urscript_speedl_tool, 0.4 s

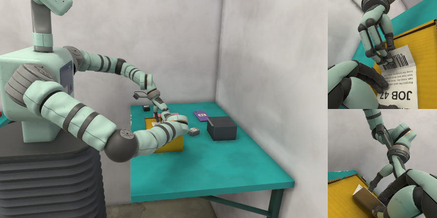R -6 449 977, -15 79 60, -18 -62 77, 0, tips 11 32 103, 14 44 104, 4 46 104. L -13 459 1041, 1 100 0, -80 1 60, 31, tips 12 -18 104, 18 -62 105, 4 -61 105. Base. Camera 541, 0 36 93, 100 0 0

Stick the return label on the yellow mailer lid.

speedl(in_tool([0.001, 0.007, 0.001, 0.00, 0.00, 0.00]), a=5) # right
rq_move(185) # right
set_thumb([0.004, -0.031, 0.003]) # right
set_index([0.005, 0.020, 0.003]) # right
set_middle([0.000, 0.020, 0.003]) # right
speedl(in_tool([0.000, 0.000, 0.000, 0.00, 0.00, 0.00]), a=5) # left
rq_move(148) # left
set_thumb([0.000, 0.000, 0.000]) # left
set_index([0.000, 0.000, 0.000]) # left
set_middle([0.000, 0.000, 0.000]) # left
set_base([0.000, 0.000, 0.000])
